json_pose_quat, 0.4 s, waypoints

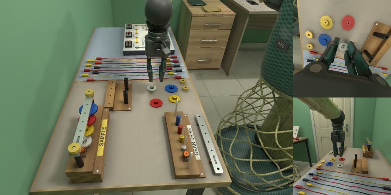R 670 -25 87, 0 1 -100, 99 -13 0, 26. Camera 817 576 499, -14 -75 -65, -98 18 1
{"arm": {"position": [0.670, -0.025, 0.087], "rotation": [0.004, -0.752, -0.660, -0.004], "gripper": 0.026}}

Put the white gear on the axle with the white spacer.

{"arm": {"position": [0.677, -0.065, 0.060], "rotation": [0.000, -0.752, -0.660, -0.003]}}
